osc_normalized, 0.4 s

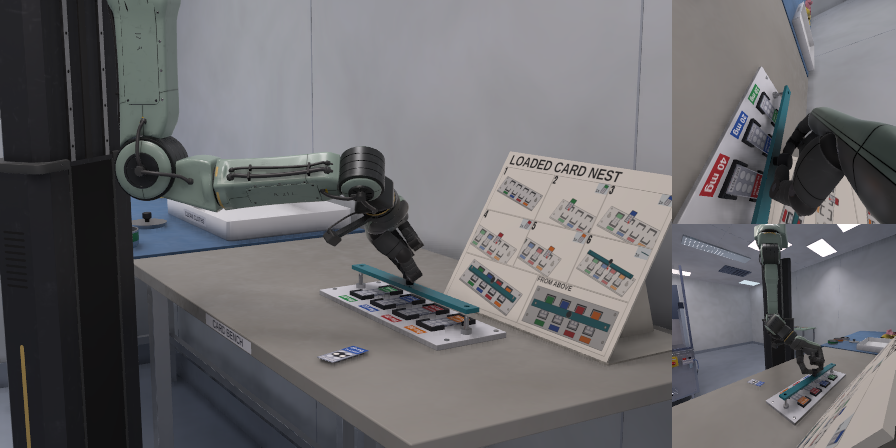R 424 244 916, 48 31 -82, -55 84 0, 8, tips 23 36 129, 24 73 131, 8 54 76, -14 52 68. Base. Camera 976 -1319 1326, -40 90 -19, 91 41 -1

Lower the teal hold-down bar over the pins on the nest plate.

[-0.004, -0.001, -0.061, 0.001, -0.002, 0.010, 1.00, 0.000, 0.000, 0.000, 0.000, 0.000, 0.000, 0.000, 0.000, 0.000, 0.000, 0.000, 0.000, 0.000, 0.000, 0.000]
